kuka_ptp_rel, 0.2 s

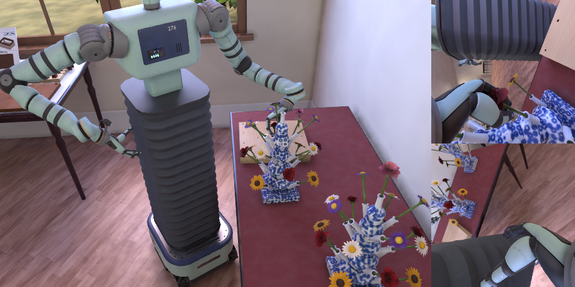R joints -28 75 -30 129 -95 39 -133, 122 -202 1001, -33 92 -22, 54 -1 -84, 81, tips 13 -10 103, 18 89 104, 3 90 105. L joints -10 29 13 88 119 -106 -112, 302 340 917, 57 -31 -76, 41 91 -6, 4, tips 13 -28 104, 20 -47 105, 5 -43 104. Torso joints 441. Base. Camera 1235 -427 1781, -71 37 -60, 50 87 -6

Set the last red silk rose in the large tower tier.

L: PTP_REL {A1 0.76, A2 -0.57, A3 -0.29, A4 -1.21, A5 -0.84, A6 0.31, A7 -0.75}
L: GRIP(0.0)
